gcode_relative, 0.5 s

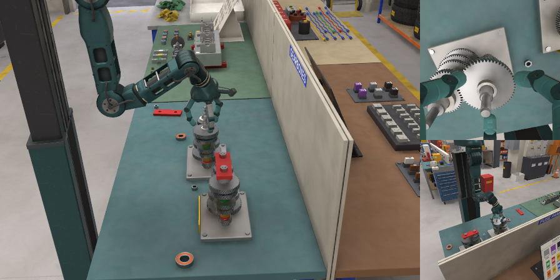R 378 9 197, 0 0 -100, -80 -60 0, 70, tips 0 -43 152, 37 22 152, -39 22 152. Base. Camera 201 -1336 914, 12 86 -50, 99 -16 -4

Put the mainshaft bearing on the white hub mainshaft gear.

G91 G1 X19.3 Y-104.1 Z38.3 A-3.2 B1.3 C-2.0 S55.2
M100 (thumb) 0.0 -0.1 0.3
M100 (index) -0.5 0.2 -0.1
M100 (middle) 1.7 -0.9 -0.1
